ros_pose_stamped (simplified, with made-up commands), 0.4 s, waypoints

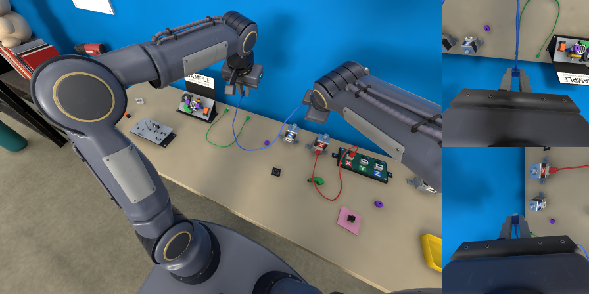R 552 -33 1119, 70 0 -71, -71 -2 -70, 15. L 525 194 1121, 44 0 -90, -1 100 0, 15. Base. Camera 39 34 1459, 55 28 -79, 46 -89 0
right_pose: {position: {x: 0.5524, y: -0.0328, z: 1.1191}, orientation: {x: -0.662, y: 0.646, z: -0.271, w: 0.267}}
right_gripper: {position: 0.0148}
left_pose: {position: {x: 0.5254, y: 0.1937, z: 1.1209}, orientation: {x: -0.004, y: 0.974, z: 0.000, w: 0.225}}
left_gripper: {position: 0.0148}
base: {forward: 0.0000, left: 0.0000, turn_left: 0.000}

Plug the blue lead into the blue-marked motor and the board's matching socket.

right_pose: {position: {x: 0.5539, y: -0.0376, z: 1.1190}, orientation: {x: -0.655, y: 0.653, z: -0.269, w: 0.270}}
right_gripper: {position: 0.0000}
left_pose: {position: {x: 0.5253, y: 0.1919, z: 1.1214}, orientation: {x: -0.003, y: 0.974, z: 0.000, w: 0.225}}
left_gripper: {position: 0.0000}
base: {forward: 0.0000, left: 0.0001, turn_left: 0.000}
